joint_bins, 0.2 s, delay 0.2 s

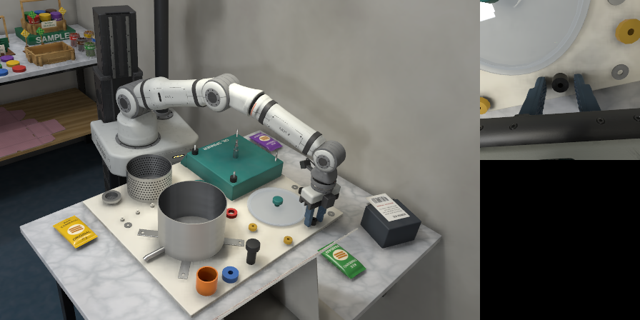R joints -24 63 42 0 75 20, 737 296 28, -1 0 -100, -7 100 0, 37. Torso joints 392. Base. Camera 1457 -464 872, -70 46 -55, 50 86 9

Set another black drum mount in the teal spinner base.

128 128 128 128 128 128 35 128 128 128 128
